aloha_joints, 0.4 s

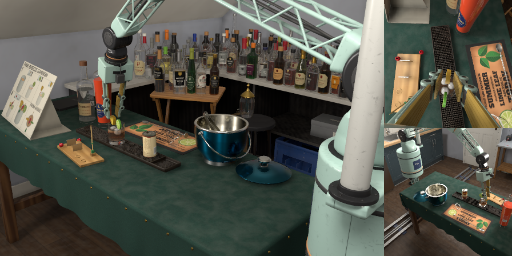R joints 2 66 62 -6 36 17, 1134 -69 906, 28 -8 -96, -26 -97 0, 32. Torso joints 236. Base. Camera -292 931 1470, 65 -68 -35, -72 -70 1
[0.043, 1.155, 1.078, -0.108, 0.627, 0.294, 0.18, 0.236, 0.000, 0.000, 0.000]

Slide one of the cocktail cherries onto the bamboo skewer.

[0.005, 1.187, 0.972, 0.013, 0.670, -0.013, 0.16, 0.236, 0.000, 0.000, 0.000]
